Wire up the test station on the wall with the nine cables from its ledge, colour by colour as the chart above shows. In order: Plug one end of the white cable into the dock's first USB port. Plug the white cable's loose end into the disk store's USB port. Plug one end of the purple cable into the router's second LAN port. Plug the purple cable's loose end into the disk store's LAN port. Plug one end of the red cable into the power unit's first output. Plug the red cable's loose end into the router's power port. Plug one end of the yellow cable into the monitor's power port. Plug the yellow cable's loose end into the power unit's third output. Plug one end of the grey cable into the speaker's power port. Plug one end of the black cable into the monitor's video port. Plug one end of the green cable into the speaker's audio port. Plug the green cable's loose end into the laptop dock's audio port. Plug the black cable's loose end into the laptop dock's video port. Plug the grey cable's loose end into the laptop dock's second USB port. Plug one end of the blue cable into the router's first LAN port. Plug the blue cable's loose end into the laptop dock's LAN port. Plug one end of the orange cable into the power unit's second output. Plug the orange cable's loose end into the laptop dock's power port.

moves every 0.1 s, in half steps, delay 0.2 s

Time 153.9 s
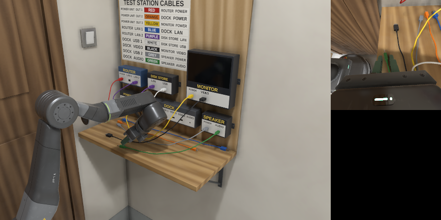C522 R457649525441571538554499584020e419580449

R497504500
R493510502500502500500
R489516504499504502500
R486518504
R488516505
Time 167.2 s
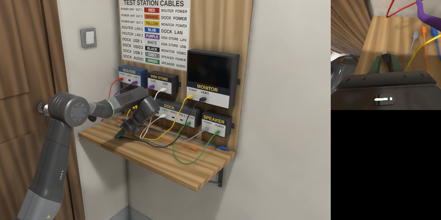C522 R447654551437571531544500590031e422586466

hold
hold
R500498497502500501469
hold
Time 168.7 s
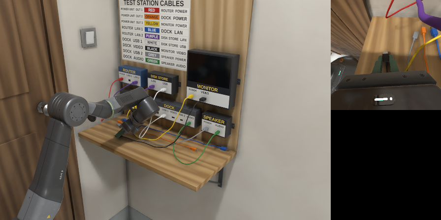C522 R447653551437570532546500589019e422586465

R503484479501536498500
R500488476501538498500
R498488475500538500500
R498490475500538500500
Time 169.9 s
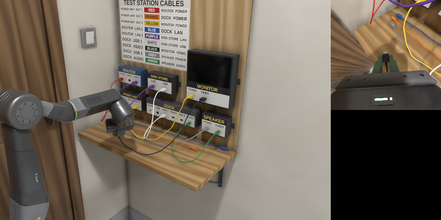C522 R448643536479570568596500529019e398573432

R561478418498538499500
R573478423498538499500
R581478435498538499500
R584480467498536499500
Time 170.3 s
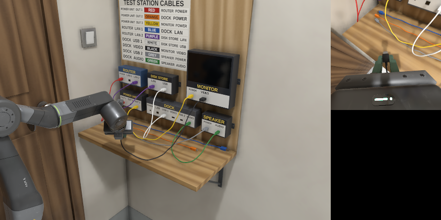C522 R458639518502570571600500498019e387573418

R585482503500534500500
R581488541500532500500
R577490570501532498500
R574492586500530497500
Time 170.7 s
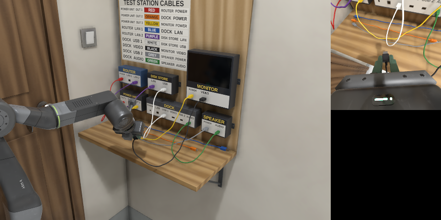C522 R474635512518571569597500475019e389573420

R571492589500528500500
R570492590500528500500
R568490586501528498500
R558490577501524498500
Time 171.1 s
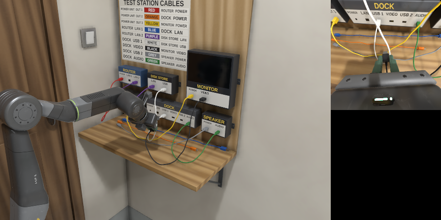C522 R492633531534571561587500451019e404574438

R547492562501516498500
R530496542501508498500
R517498523
R508496509
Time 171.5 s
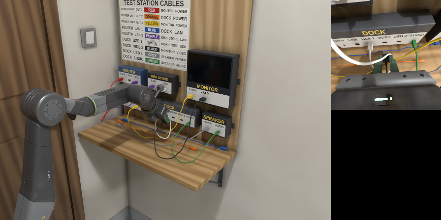C522 R505631546543571556579500439019e412578451

hold
hold
hold
R499498502501500498500
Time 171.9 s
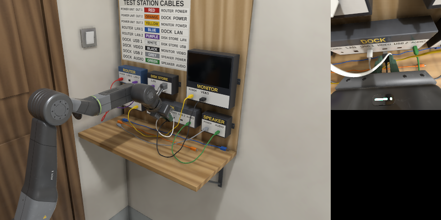C522 R506631548544570556579500438019e413579452

R500498506503500497500
R503500508504500495500
R506500508
R506498508
R505498507
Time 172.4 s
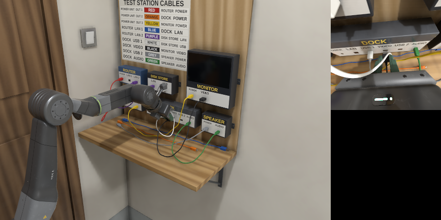C522 R507632550546568557579499438019e414579453

R506498508
R508498509
R509498514
R509498514
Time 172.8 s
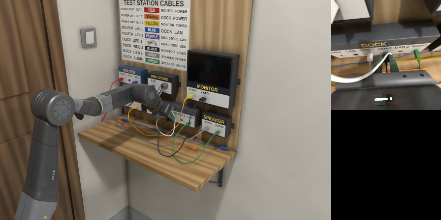C522 R508631551545569556579499438019e415580455

R512498516
R511498515
R500500500501500498500
hold
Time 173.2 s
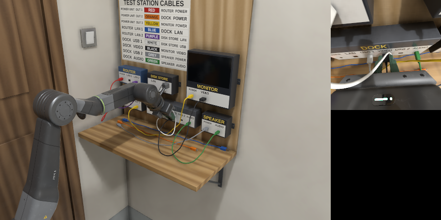C522 R509631552545570556578499438019e416581456

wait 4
R498498499
hold
hold
hold
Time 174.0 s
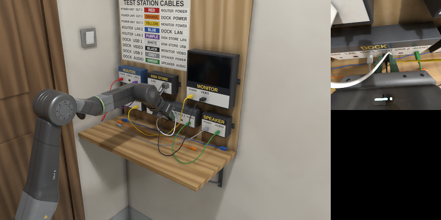C522 R509631552545569556578499438019e415581456

R498498499500500500511
hold
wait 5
R495492493501500498500
R489482485
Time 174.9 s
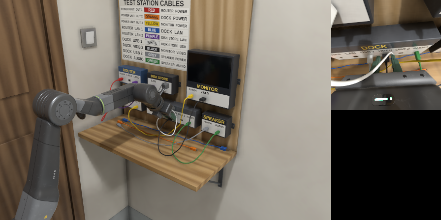C522 R509631552545569556578499438030e415581456

R474468466
R458458448
R446452431
R441454422500498500500
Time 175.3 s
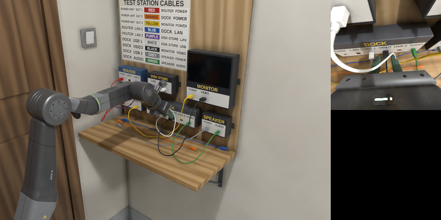C522 R503626545546569557578499438030e410577448

R436464418500494500500
R434476414500490500500
R431490411499484502500
R430500413497480500500
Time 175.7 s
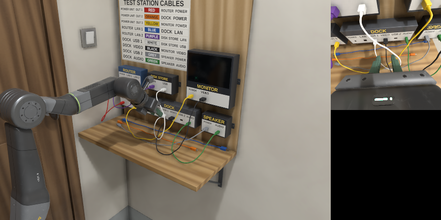C522 R492618531544568558580499440030e400574435

R426512433497476500500
R423522457499476502500
R422534496499476502500
R418544530499476502500
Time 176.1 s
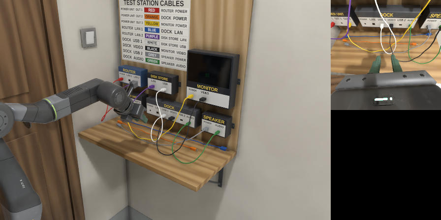C522 R476619514535568564588498453030e387573417

R418552551499474502500
R418554558499474502500
R418554561499476502500
R418554564500476500500
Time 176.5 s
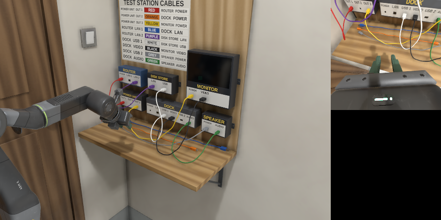C522 R458629521523569569595499470030e384573412

R419554565500476500500
R425554568499476502500
R437550575499476502500
R453546584500476500500
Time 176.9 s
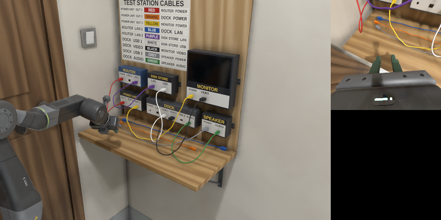C522 R439642537509570571599498489030e390573419

R479534591500476500500
R505522597500476503500
R528508599500478503500
R539500598500480500500
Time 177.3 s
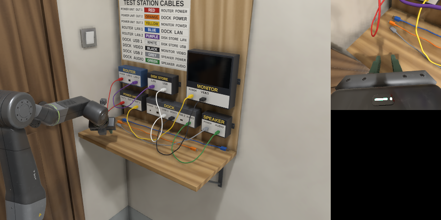C522 R433650553498570571600498505030e394573432

R539494587501486498500
R531494574502492501500
R518492553
R508494531
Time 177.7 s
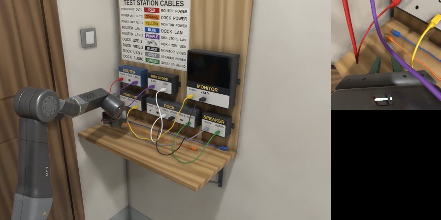C522 R441650573488571570598499518030e403578454

R499494513501500498500
hold
hold
hold
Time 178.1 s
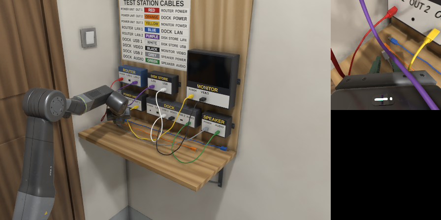C522 R443649580488571570598499519030e406581461

hold
hold
hold
R500496497
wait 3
R497502503500496500500
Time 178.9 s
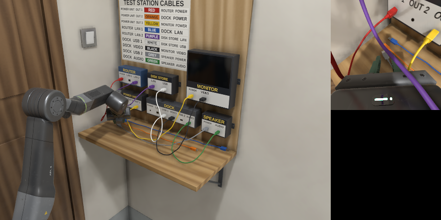C522 R443649580488570570598499518030e406580461

R496506510500492500500
R496514517499490502500
R494518519499490502500
R494518516500492500500
R495514512500496500500
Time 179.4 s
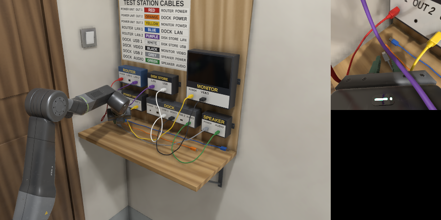C522 R442651582484571569597499523030e407582464

R498508506
R499504502
hold
hold
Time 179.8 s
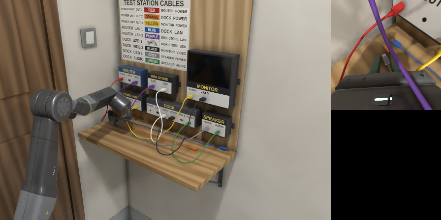C522 R441654585481571568596500527030e408584467

R498500499500500500470
hold
hold
hold
hold
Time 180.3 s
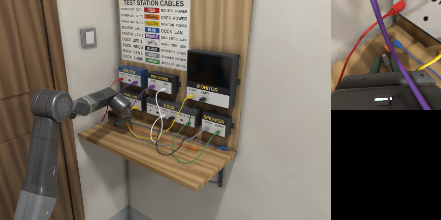C522 R441655585481571568596500527019e408584468

hold
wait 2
R501488493
R499476483
R494466461
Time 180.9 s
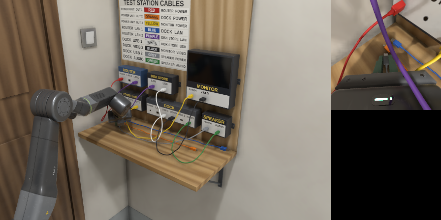C522 R441654585481571568596500527015e408584467

R490464438500502500500
R483468416500504500500
R478476401500506500500
R477480395500506500500
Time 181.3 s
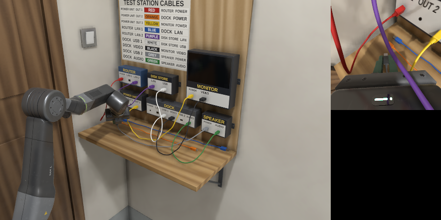C522 R440648575482571568597500525015e406580460

R480480395500506500500
R497482400499508502500
R520482406497514500500
R547484416497520500500
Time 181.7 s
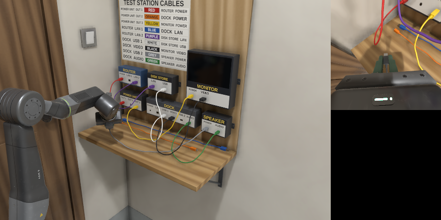C522 R435643550486570570598500520015e396573434

R567484420498524499500
R574486418500526500500
R571486416500528500500
R570484413498528499500
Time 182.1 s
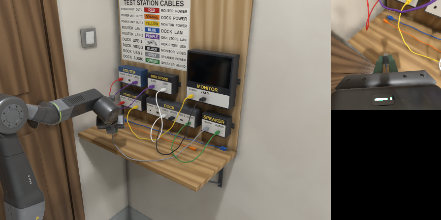C522 R446640535496571571600500506015e392573424

R575484417498528499500
R583486429500528500500
R591486444500530500500
R596486472497528500500
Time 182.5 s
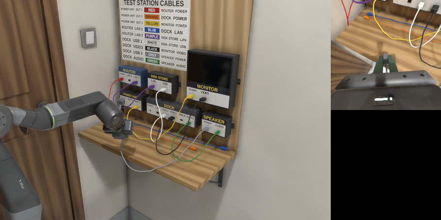C522 R463637514512570570598500483015e386573416

R597490505497526500500
R598492537500524500500
R595492556501524498500
R592492564500526497500
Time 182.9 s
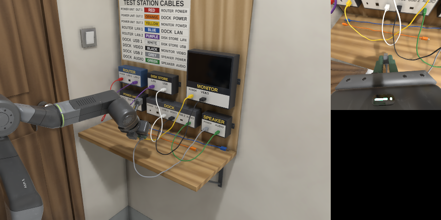C522 R481635512523571566594501466015e390573421

R591490569501528498500
R587490570501528498500
R579490571501524498500
R561490567501518498500
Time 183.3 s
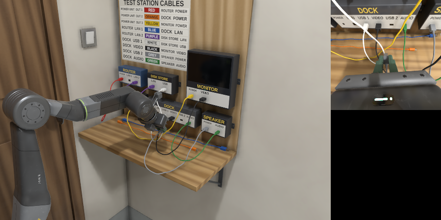C522 R501633526536571560586501449015e404574435

R548492558501512498500
R530494542501506498500
R517496523
R506496508
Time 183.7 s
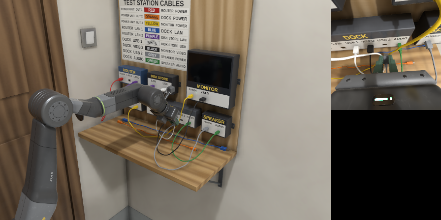C522 R514632539543571556579500439015e415578449

hold
hold
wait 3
R497500500
hold
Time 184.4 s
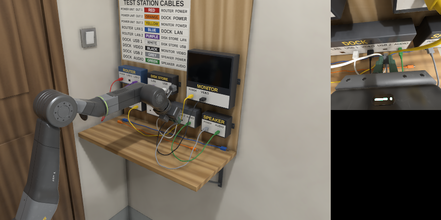C522 R515631541543571556579500439015e417580452

hold
hold
R502496501500502500500
R505496504
R505496507
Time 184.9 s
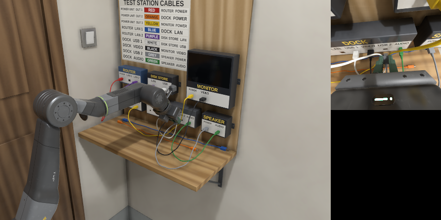C522 R516631541544571555579500438015e417580452

R505496507
R505494507
R505496507
R506498508
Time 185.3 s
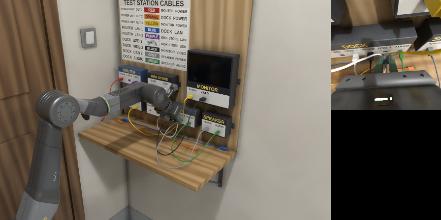C522 R517631543544571555578500438015e418581453

R506498508
R506498508
R508496509
R509496511
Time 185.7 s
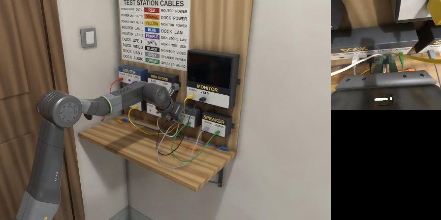C522 R518631545543572555578500438015e420581455

R511496512
R512496516
R514496517503502497500
R500498500503500497500
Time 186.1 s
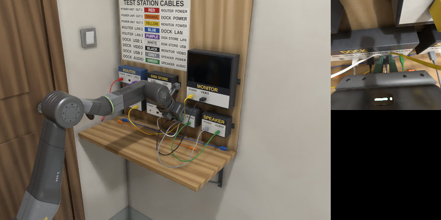C522 R519631545542573554578500438015e421582456

hold
hold
hold
hold
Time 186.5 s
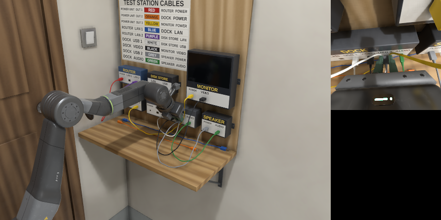C522 R518631545543572554578500438015e421582456

hold
R500496500503502497500
R498496499503502497510
R498496499501500498506
hold
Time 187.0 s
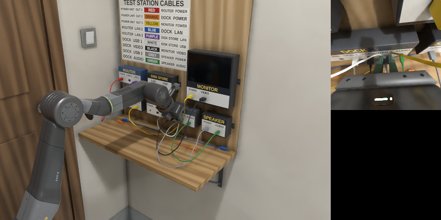C522 R518631545544572554578500437015e421582456

hold
hold
hold
hold
hold
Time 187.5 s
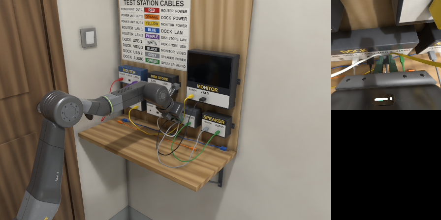C522 R518631545544571555578500437020e420582456

hold
R495500493
R492500488500500500479
R492498491
hold
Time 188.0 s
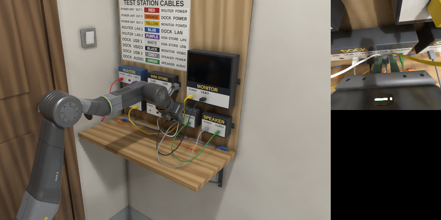C522 R518631545544571555578500438015e420582455

hold
R500498500
hold
hold
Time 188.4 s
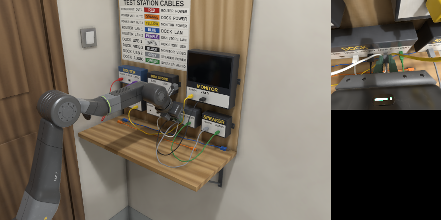C522 R517631544544572554578500438015e419581454

R502498501
R505498504
R505498507
R506498508
R508498509
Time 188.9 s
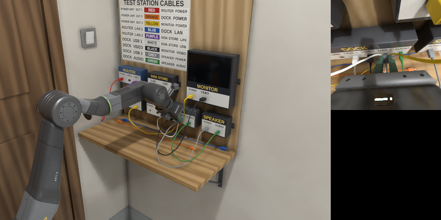C522 R518631544543572554578500438015e420581455

R509498511
R511498515
R511498515
R509498514
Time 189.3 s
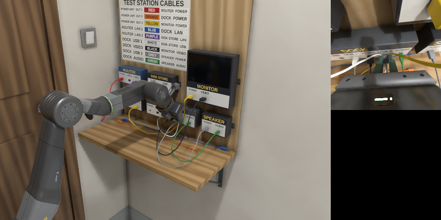C522 R519631545543572554578500438015e421582456

R512498516
R500500500501500498500
hold
hold
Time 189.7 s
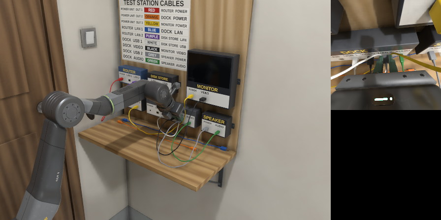C522 R519631545543573553578500438015e421582457

R502498501501500498500
hold
hold
R498498499500500500500
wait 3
R498498499500500500510
R498498499500500500507
hold
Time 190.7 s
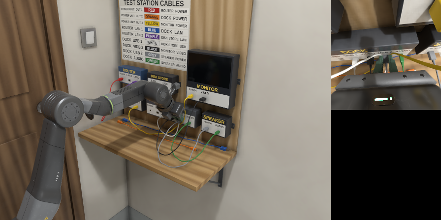C522 R519631545543572554578500438015e421582456

hold
R498498499
R495490493503500497500
R489480485
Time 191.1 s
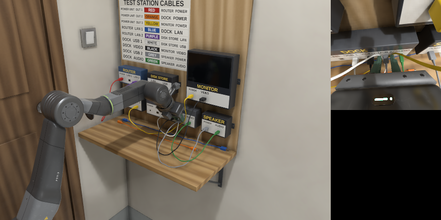C522 R519631545543573554578500438025e421582456

R474466466
R460458449
R449452434
R442456426
